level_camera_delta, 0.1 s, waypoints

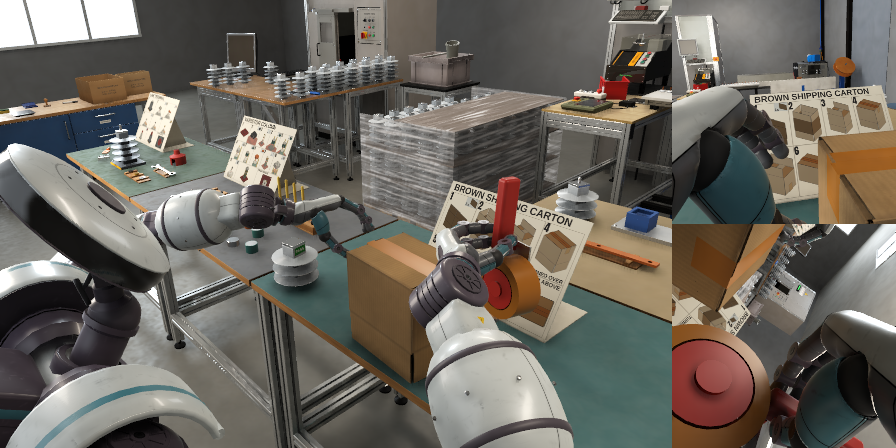R 265 418 844, 86 -1 51, -51 0 86, 16, tips 20 41 152, 35 77 154, 10 78 153. L 18 567 1186, 65 74 -15, -64 43 -64, 70, tips 21 -13 153, 29 -103 155, 6 -103 154. Base. Camera 796, -2 41 91, 100 5 0

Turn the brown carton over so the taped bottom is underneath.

R504524496499500500485t498520493i498489496m499489496 L500499499501500499499t499500500i500501500m500500500 B500500500
